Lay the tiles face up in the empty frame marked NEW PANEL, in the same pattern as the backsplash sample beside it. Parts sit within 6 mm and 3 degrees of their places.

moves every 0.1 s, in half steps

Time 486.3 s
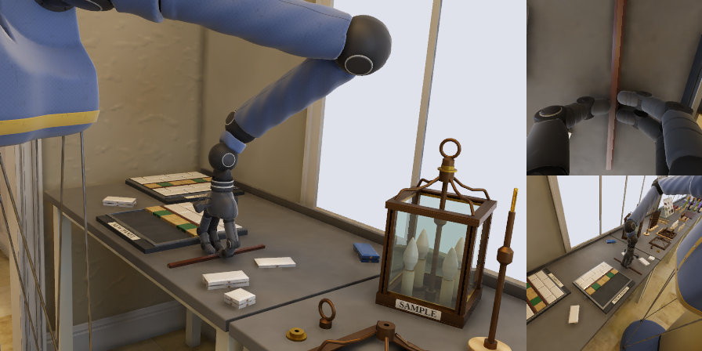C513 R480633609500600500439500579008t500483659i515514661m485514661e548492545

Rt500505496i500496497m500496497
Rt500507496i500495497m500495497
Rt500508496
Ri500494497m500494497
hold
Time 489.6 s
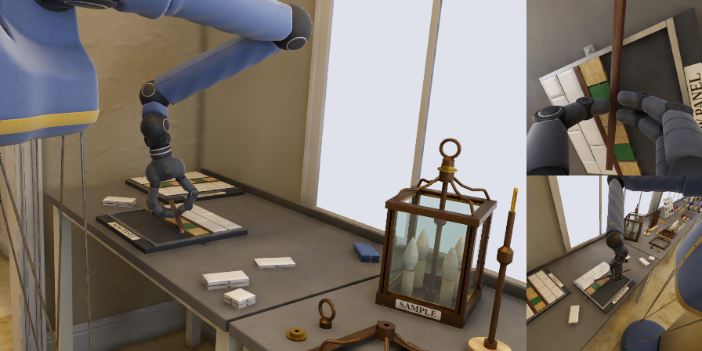C513 R443620649524597507407525473008t500483659i515514660m485514660e517482638

R457502543503464493500
R461506540503466493500
R465514536505466493500
R470518527504466495500
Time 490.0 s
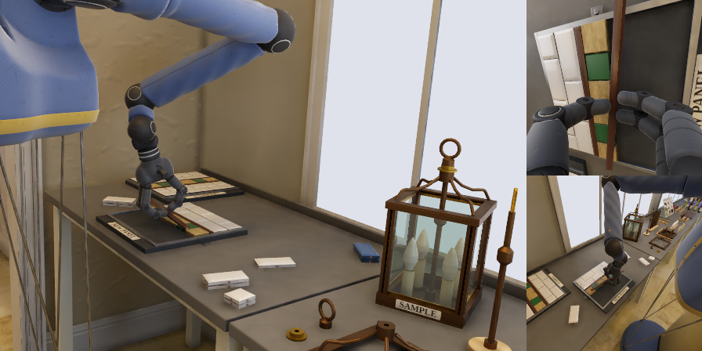C513 R436622658526595516419531451008t500483659i515514660m485514660e506484648

R478518517504474495500
R487516510503484497500
R491508505
R496500500500498500500
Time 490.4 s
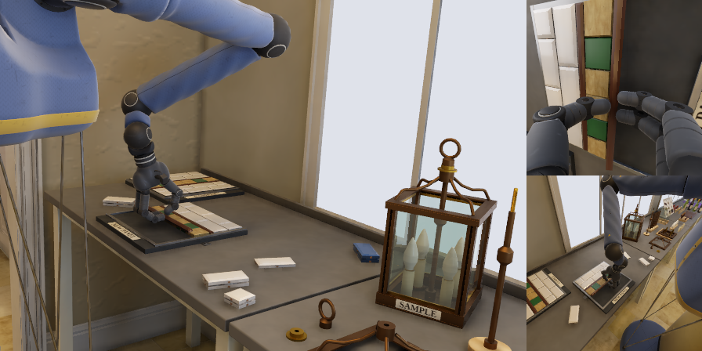C513 R434625661526594520425533443008t500483659i515514660m485514660e504488650

hold
hold
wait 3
R496500500502500501500
R493502502505500504500
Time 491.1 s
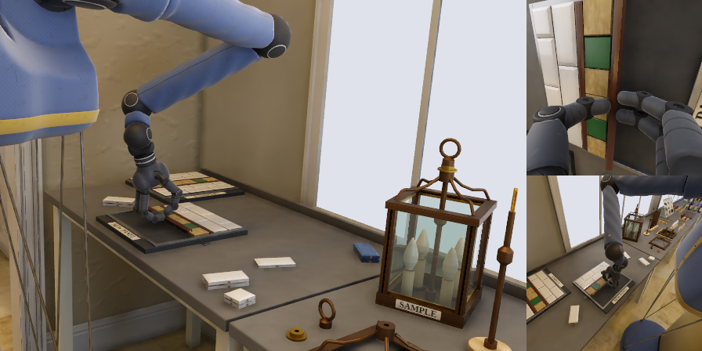C513 R433626661525594521425533443008t500483659i515514660m485514660e504488650

R493506502
R496508500504500501500
R496508500e507504494
R496506500502500501500
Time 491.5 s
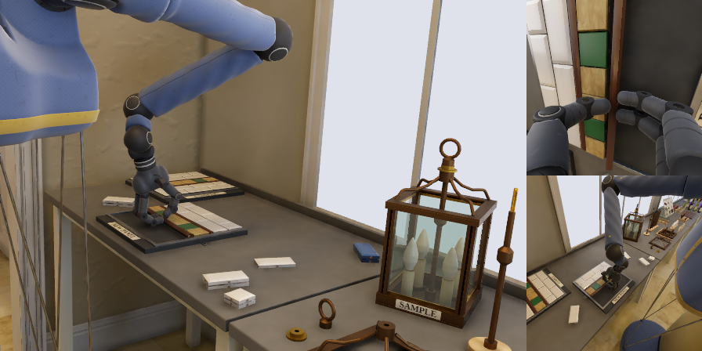C513 R433628661524594523424533444008t500483659i515514660m485514660e505490648

R497504501
R498504499
R500500496
R503498493
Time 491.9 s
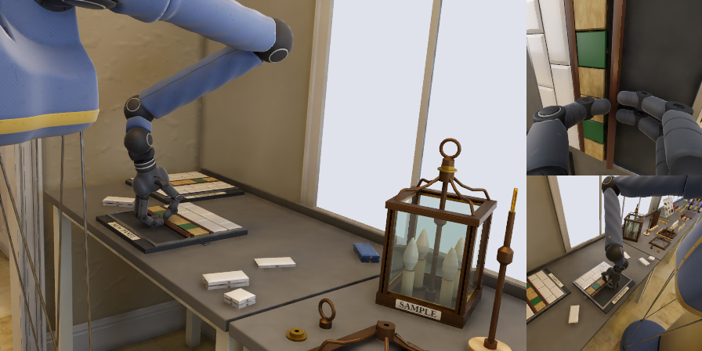C513 R433629661524594523424533444008t500483659i515514660m485514660e505491648

R503498493
R503498493
R500500494496500499500
R500502496493500495500
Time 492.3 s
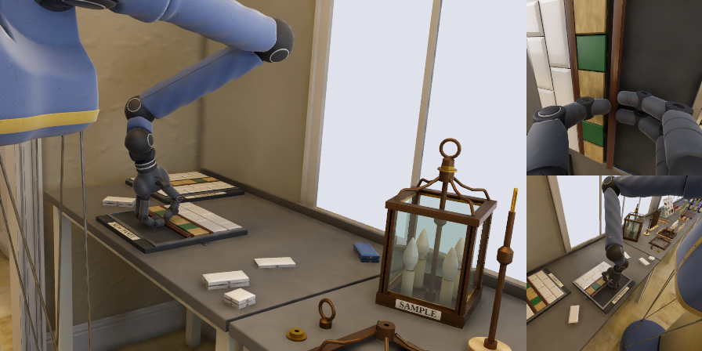C513 R434629660525595522424533443008t500483659i515514660m485514660e506491647

R498502499
R498500499
hold
hold
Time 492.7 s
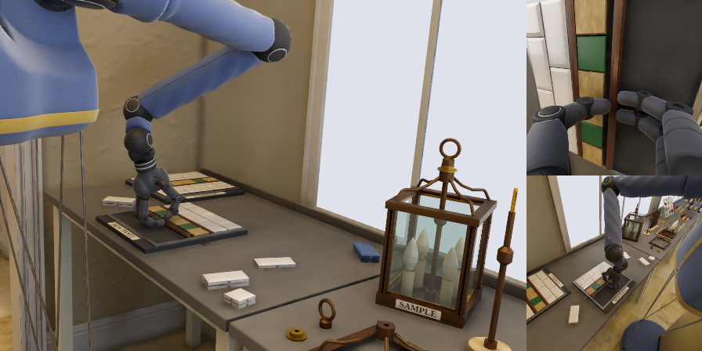C513 R434629660525595520425532443008t500483659i515514660m485514660e504491648

hold
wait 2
R498498499500500500500
hold
hold
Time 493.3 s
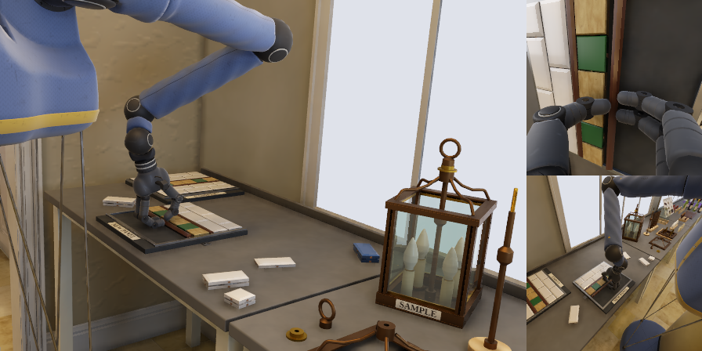C513 R434629660525595520424532443008t500483659i515514660m485514660e505491648

hold
R498498499500500500500
hold
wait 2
Rt500506497i500496499m500496499
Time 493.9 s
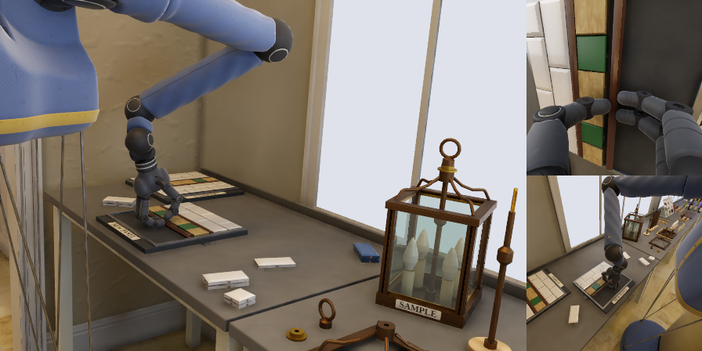C513 R434629660525595520424532443008t500483659i515514660m485514660e505491648

Rt500502499i500499500m500499500
Rt500499500i500501500m500501500
Rt500497500i500503500m500503500
hold
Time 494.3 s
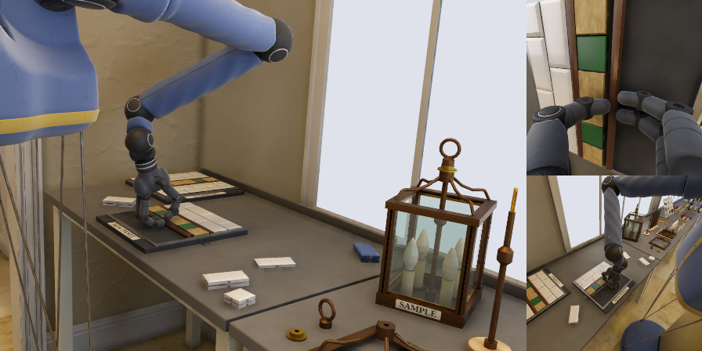C513 R434629660525595520424532443010t500482659i515514660m485514660e505491648

hold
Ri500502500m500502500
Ri500502500
hold
R501500503501500498500
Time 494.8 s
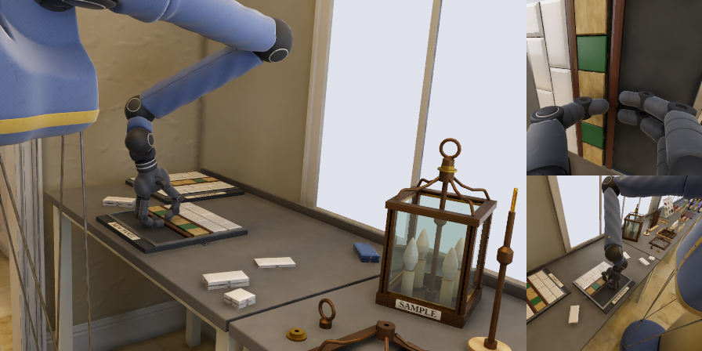C513 R434629660525595520424532443014t500480659i515517660m485517660e505491648

R507500505m500501500
R508500507i500501500m500501500
R508500507501500498500
R506500507
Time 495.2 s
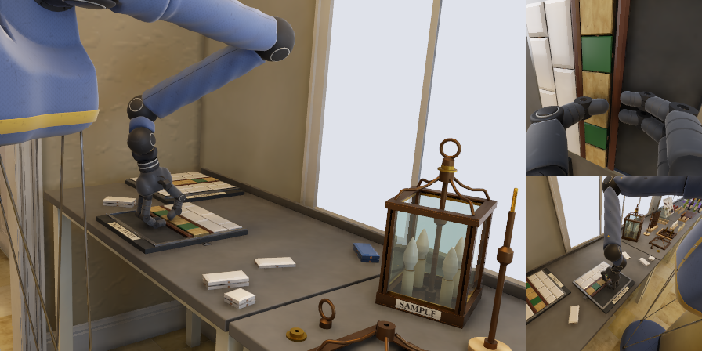C513 R436629661525595520425532443016t500480659i515518660m485518660e506490647

R505500504i500499500
R503500503m500499500
R501498503
R497490501
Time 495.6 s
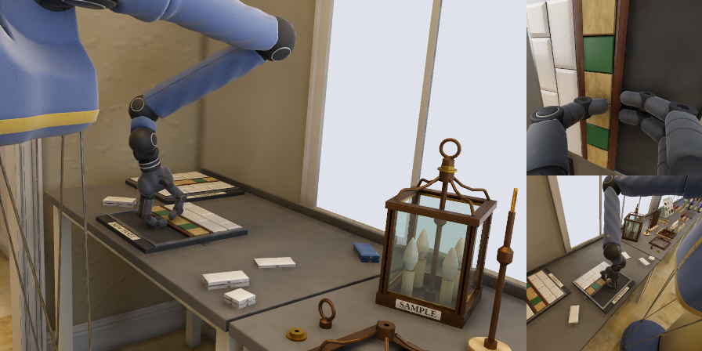C513 R437629662525595520425532443016t500480659i515518660m485518660e507490646

R496482499i500498500
R500476494m500498500
R504474484497500501500i500499500m500499500
R511474472497498503500t500501500i500501500
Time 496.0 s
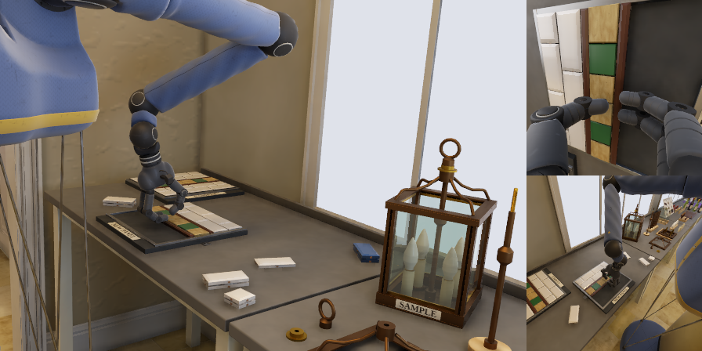C513 R437624660525595519425531442014t500480659i515516660m485517660e508487646

R519474458496498505500i500501500m500501500
R530478439496498505500e558480439
R537484422496498505500e568482426
R540490408496496505500
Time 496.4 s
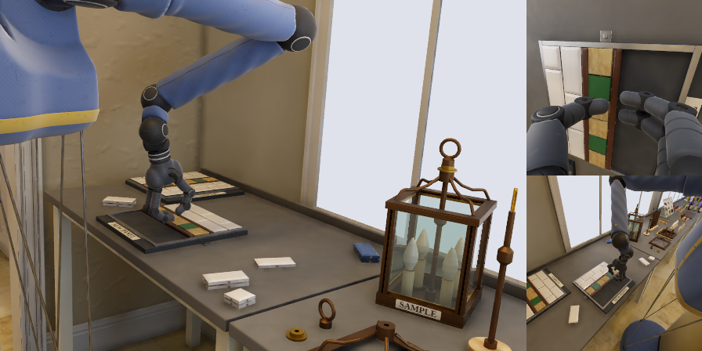C513 R445621645521596517425527440014t500481659i515517660m485518660e519483635

R544492403495496507500
R545496402493498506500
R544498403494498504500e577498365
R543498407496498505500e570494354
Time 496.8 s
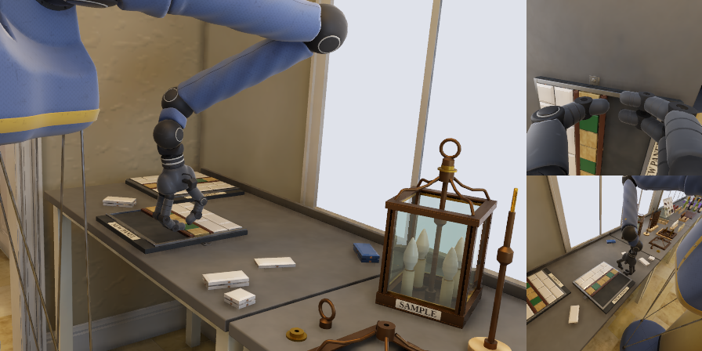C513 R455620624517598514425522437014t500481659i515517660m485518660e535483609

R541498411496498505500e563482355
R540498415496498505500e554478351
R536496420496498505500e547482340
R534498423496498505500e535488333
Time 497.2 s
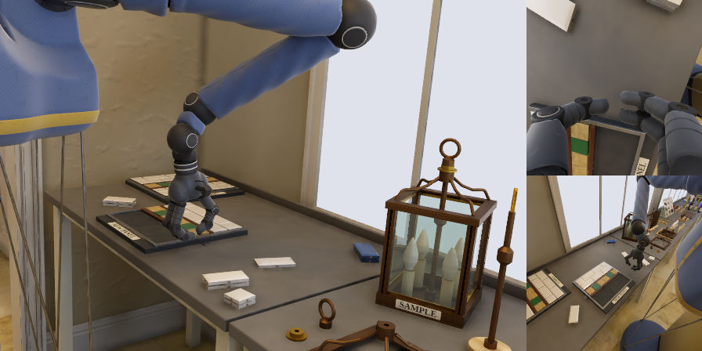C513 R464620605513598512425517436014t500481659i515517660m485518660e547479579

R534498425496498505500
R534498425496498505500
R534498425496498505500
R535496428497498503500e496484322
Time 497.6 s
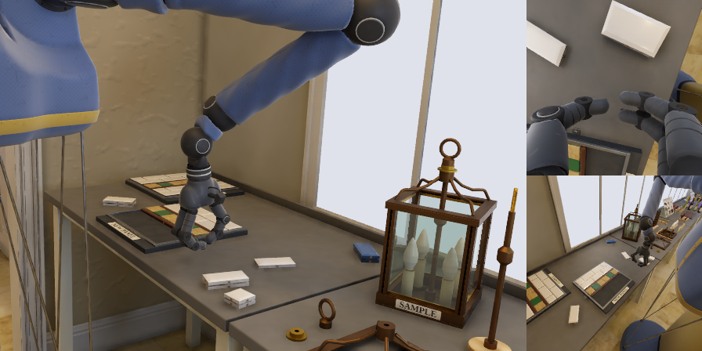C513 R472620589510599509426513434014t500481659i515517660m485518660e550477543

R535498428497498503500e485480331
R533498427497498503500
R532498429497498503500
R532498429497498503500
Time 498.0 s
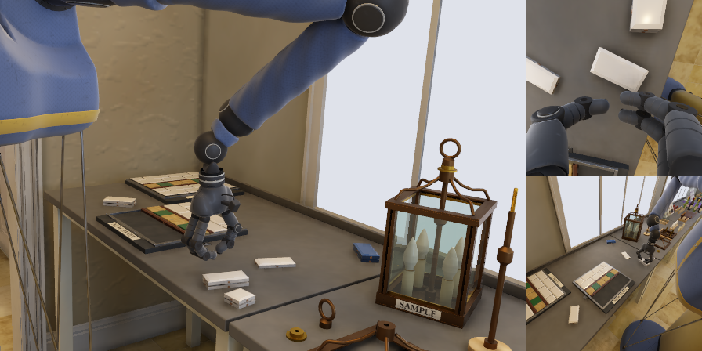C513 R480620573507600506427509432014t500481659i515517660m485518660e545473509

R533498431497500503500
R531498433497500503500
R532502429496498505500
R537506422496498505500
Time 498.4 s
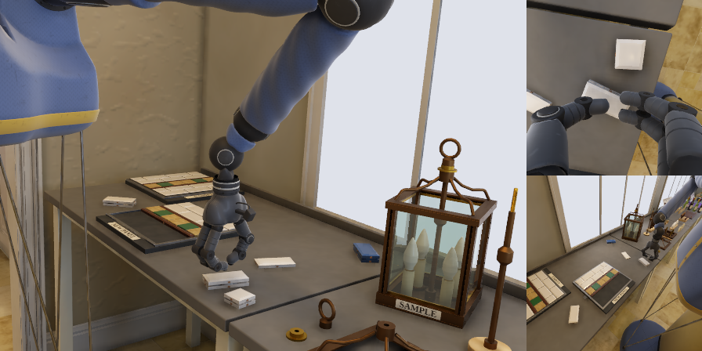C513 R488621557503600504427505431014t500481659i515517660m485518660e532472477

R539510423497498503500e428490388
R532518429495498502500e453484428
R529522443495498502500e474480462
R518518466497498503500e492484488
